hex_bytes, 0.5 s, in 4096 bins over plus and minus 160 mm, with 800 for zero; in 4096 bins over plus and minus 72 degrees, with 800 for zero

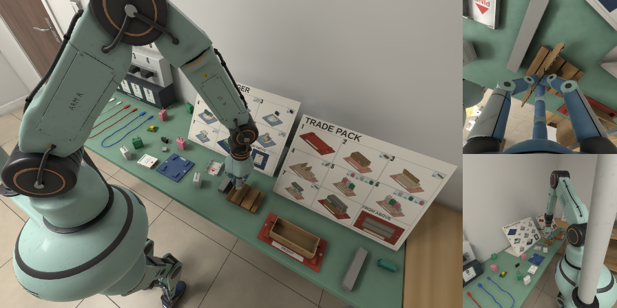R 36 631 444, 0 100 0, 87 0 -50, 0, tips 0 -10 146, 6 4 146, -6 4 146. Base. Camera 1537, 2 73 68, 100 -2 0

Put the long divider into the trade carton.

71BB5E5CA8067FE4F2FFF800800800800800800800800800800800800
